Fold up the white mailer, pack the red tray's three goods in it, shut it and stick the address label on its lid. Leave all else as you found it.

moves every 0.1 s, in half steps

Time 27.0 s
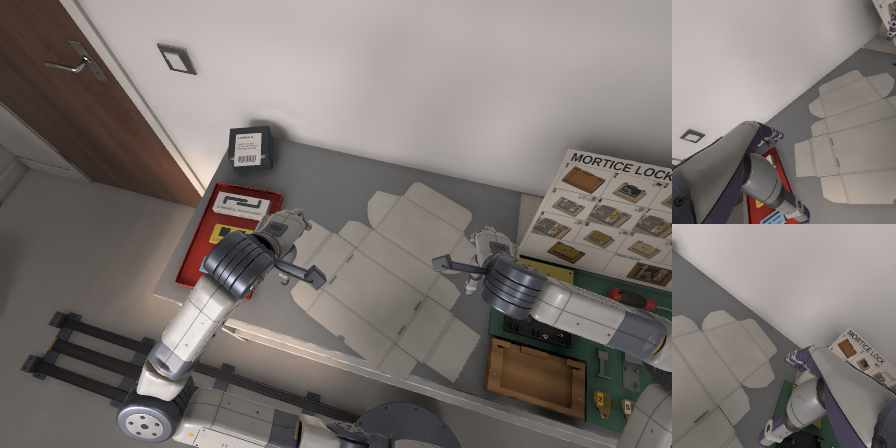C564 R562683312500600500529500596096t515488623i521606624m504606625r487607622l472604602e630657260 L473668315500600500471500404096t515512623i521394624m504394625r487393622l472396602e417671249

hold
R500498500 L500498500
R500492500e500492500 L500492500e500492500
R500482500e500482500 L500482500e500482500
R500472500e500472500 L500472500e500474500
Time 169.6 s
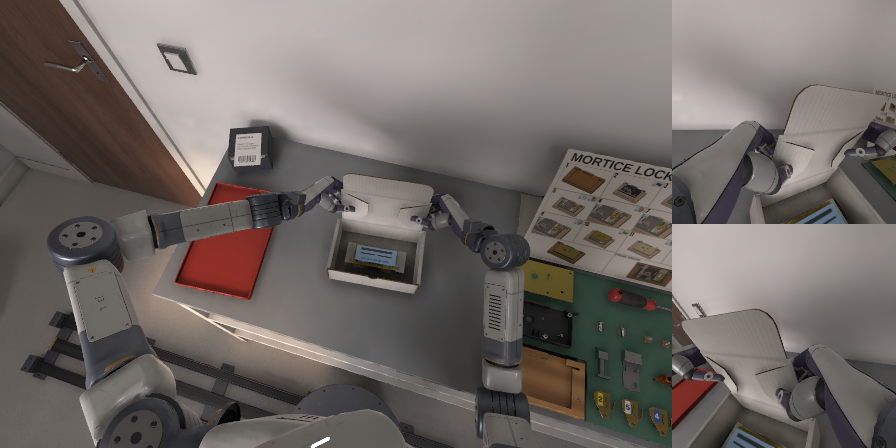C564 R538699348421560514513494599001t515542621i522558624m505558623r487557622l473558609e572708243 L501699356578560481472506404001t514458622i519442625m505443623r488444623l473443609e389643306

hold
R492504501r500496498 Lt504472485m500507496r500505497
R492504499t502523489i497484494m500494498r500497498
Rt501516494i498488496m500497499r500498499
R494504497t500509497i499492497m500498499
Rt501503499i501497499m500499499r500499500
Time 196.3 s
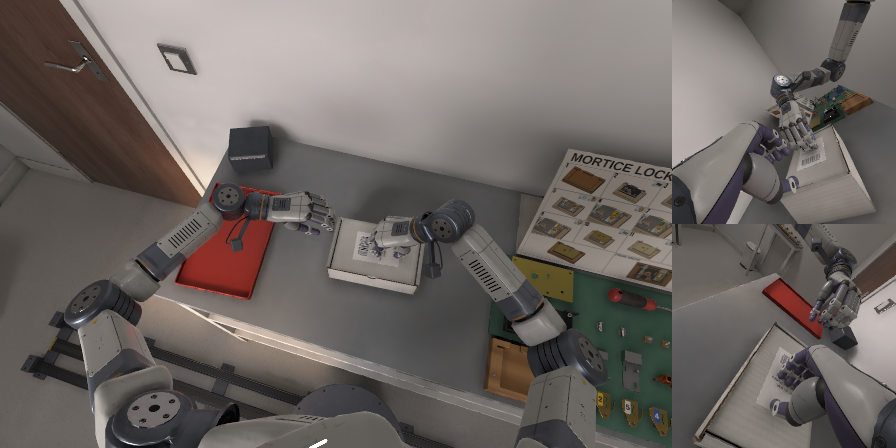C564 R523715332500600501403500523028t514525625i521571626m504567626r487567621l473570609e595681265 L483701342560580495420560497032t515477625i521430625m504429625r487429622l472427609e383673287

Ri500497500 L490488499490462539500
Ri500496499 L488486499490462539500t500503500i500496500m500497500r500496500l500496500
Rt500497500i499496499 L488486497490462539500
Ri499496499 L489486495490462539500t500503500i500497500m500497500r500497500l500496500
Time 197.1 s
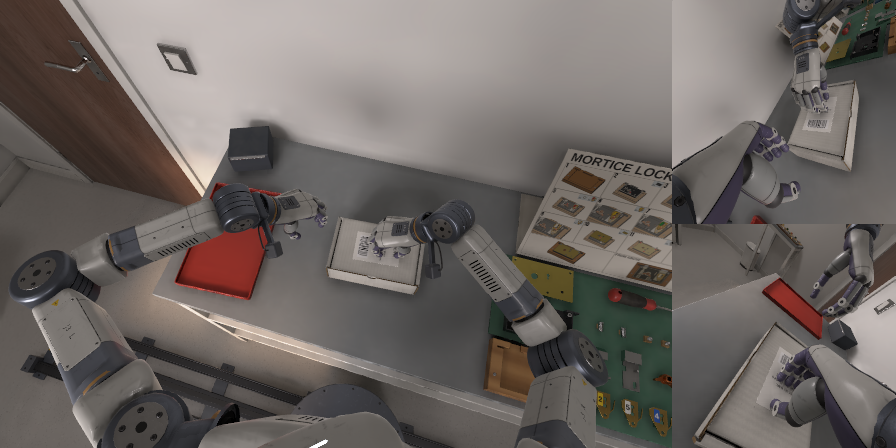C564 R523715332500600501403500523026t515525625i521566625m504567626r487567621l473570609e595681265 L475695340505600501417504444046t515484625i521423625m504423625r487422622l472420609e376649293

Rm500503501 L496494502496482519500
hold
L500502502
hold
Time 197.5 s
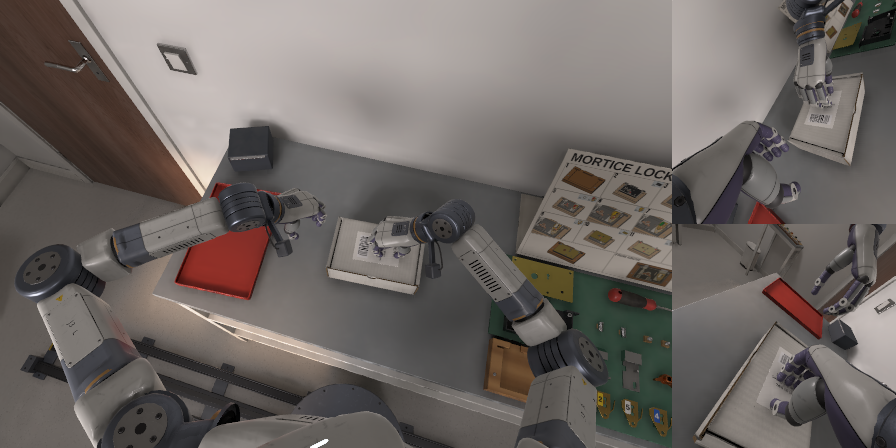C564 R523715332500600501403500523026t515526625i521566625m504568625r487567621l473570609e595681265 L474695340500600500420500440046t515484625i521423625m504422626r487422622l472420609e378648295

R502510500t501499500
R502496500
R492484501m500502501
R470482505t500501500m500501500
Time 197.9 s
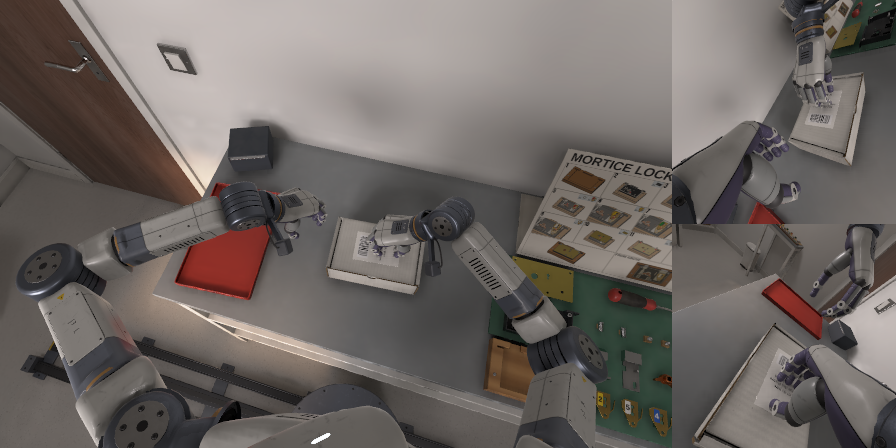C564 R522713332500600500403500523028t515525625i521566625m504570626r487567621l473570609e595681266 L475695340500600500420500440046t515484625i521423625m504422626r487422622l472420609e378648295

R451490510m500498499
R443498511500498500500
R455506509m500498499
R478514505m500499500
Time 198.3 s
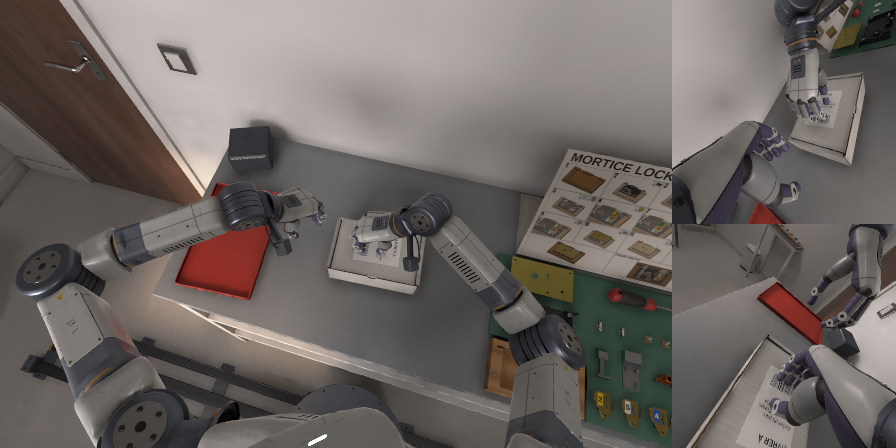C564 R512714334500600500402500522025t515526625i521566625m504568625r487567621l473570609e588681271 L474695340500600500420500440046t515484625i521423625m504422626r487422622l472420609e378648295

R496518500
R502520500
R502516500
hold
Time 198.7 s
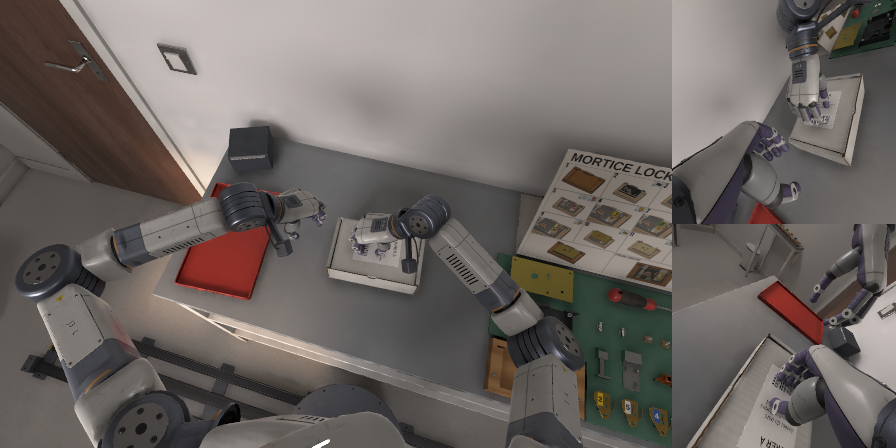C564 R512715334500600501402500522025t515527625i521566625m504567625r487567621l473570609e587682271 L475694340500600500420500440046t515484625i521423625m504422626r487422622l472420609e378648295

R500516500
Rt499500499
Rt499501499
hold
Rt499502500i500501500
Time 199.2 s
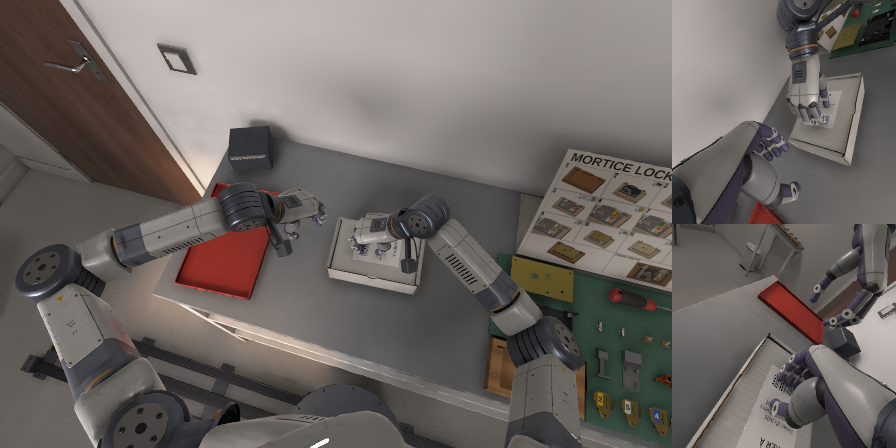C564 R512715334500600501402500522026t515525624i521566625m504566625r487567621l473570609e587682271 L475695340500600500420500440046t515484625i521423625m504422626r487422622l472420609e378648295

R506500497
R512472497t499503500
R527450493500510500500t500499500i500502500m500503500r500502500l500502500
R552446482500526500500t500498500m500502500
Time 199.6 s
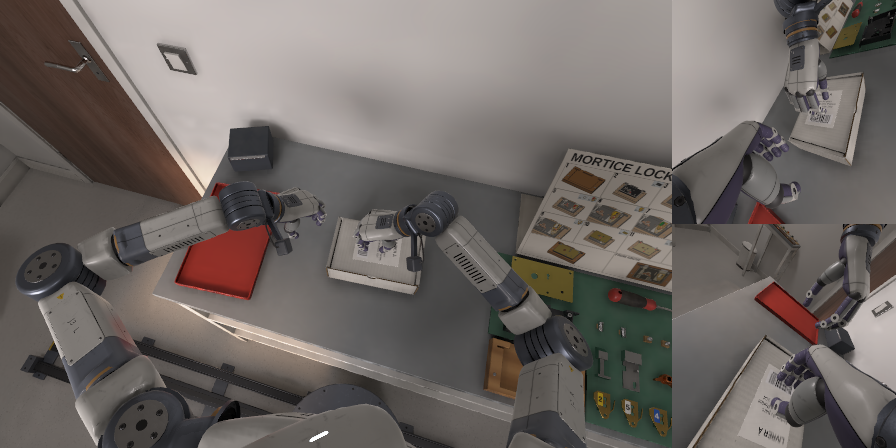C564 R516709333500600500404500527026t515527624i521568625m504568625r487568621l473571609e590680270 L474695341500600500420500440046t515484625i521423625m504422626r487422622l472420609e378648295

R577454471500542500500t500494500i500504500m500504500r500505500l500504500
R595462467500554500500
R603468468500560500500t500494500i500505500m500505500r500505500l499505500
R605470470500562500500i500504500
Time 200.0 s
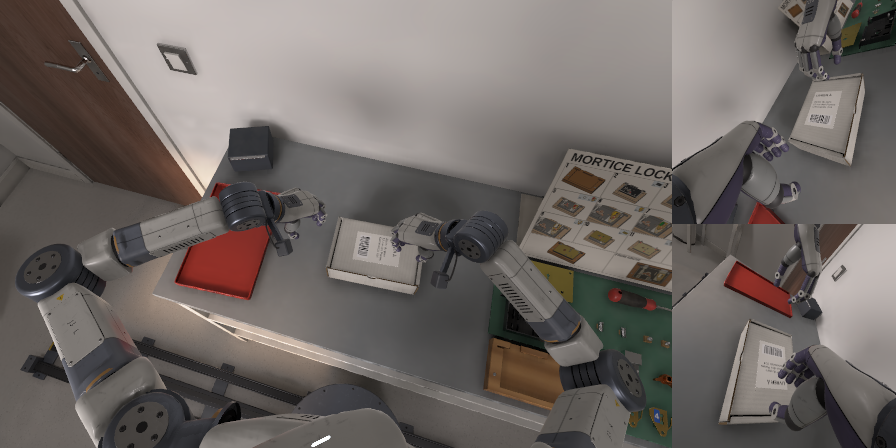C564 R536700326500600500423500563037t514521624i521573625m504573625r487574621l473575609e606678256 L475695340500600500420500440046t515484625i521423625m504422626r487422622l472420609e378648295

R607470471498562500500t500495500i500506500m500506500r500505500l500506500
R614468473498564500500m500504500
R592474477500552500500
R547488489500526500500
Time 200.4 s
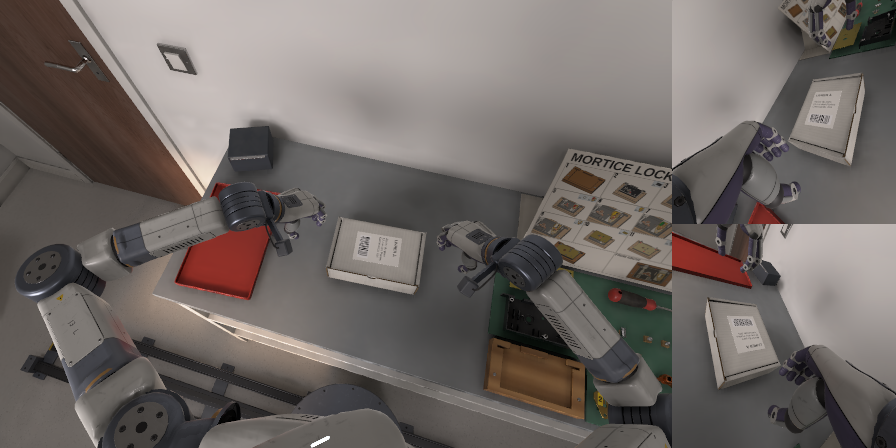C564 R557694320500600500454500589046t514517624i521578625m504578625r487578621l473580609e618672240 L475695340500600500420500440046t515484625i521423625m504422626r487422622l472420609e378648295

R510498499
hold
hold
hold
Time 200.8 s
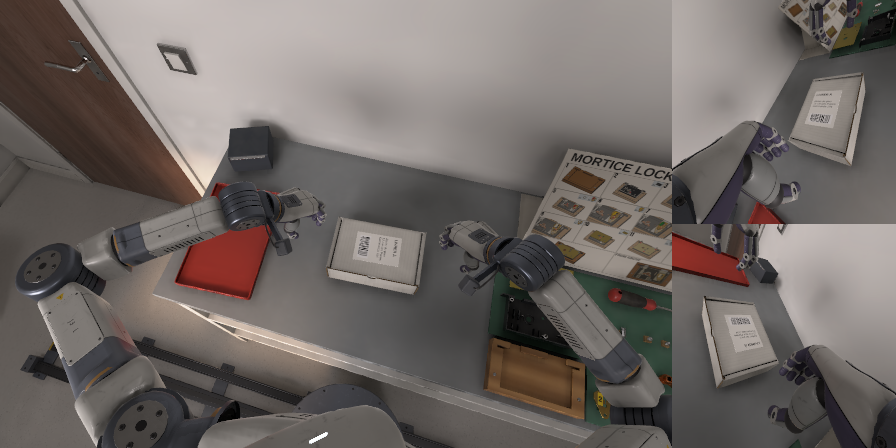C564 R557694321500600500454500589046t514517624i521578625m504578625r487578621l473580609e619672239 L474695340500600500420500440046t515484625i521423625m504422626r487422622l472420609e378648295

hold
R502500498
hold
hold
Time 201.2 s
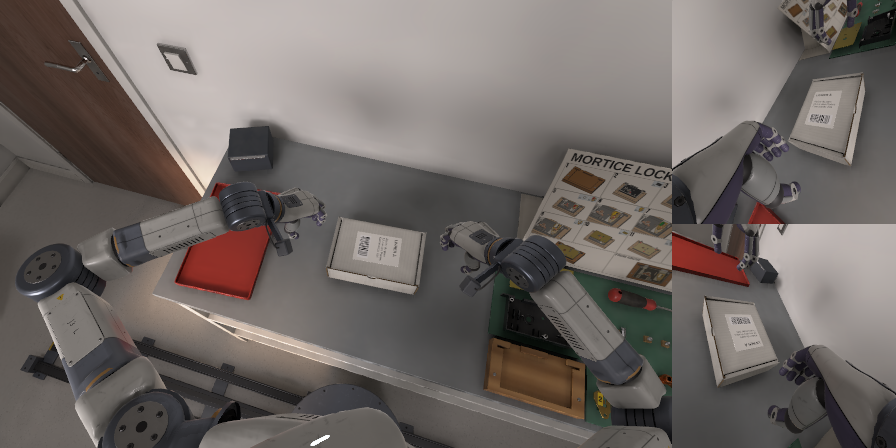C564 R558694320500600500454500589046t514517624i521578625m504578625r487578621l473580609e619672239 L475695340500600500420500440046t515484625i521423625m504422626r487422622l472420609e378648295

hold
hold
hold
hold
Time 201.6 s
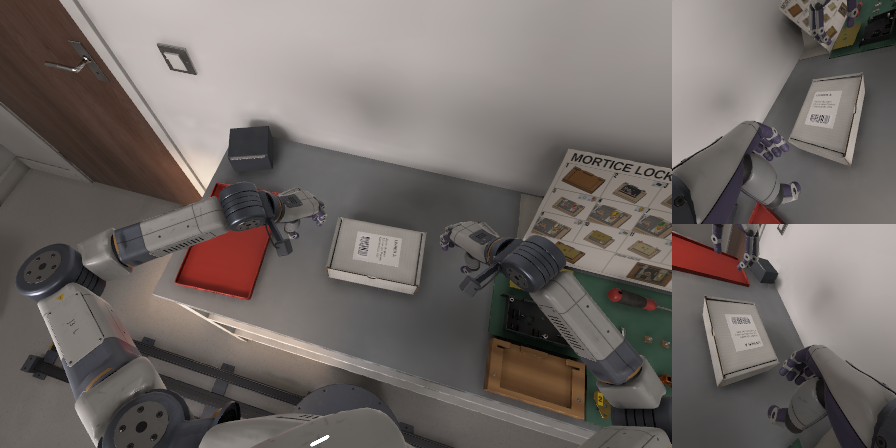C564 R558694320500600500454500589046t514517624i521578625m504578625r487578621l473580609e619672239 L475695340500600500420500440046t515484625i521423625m504422626r487422622l472420609e378648295

hold
hold
hold
hold
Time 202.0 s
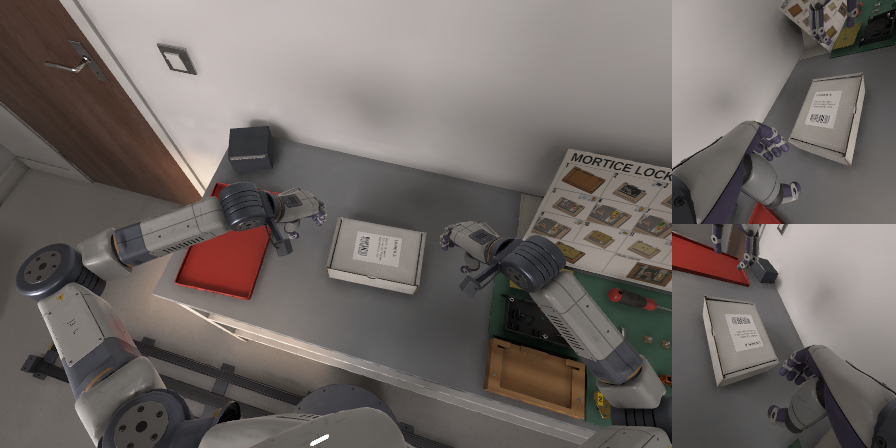C564 R558694320500600500454500589046t514517624i521578625m504578625r487578621l473580609e619672239 L475695340500600500420500440046t515484625i521423625m504422626r487422622l472420609e378648295

done
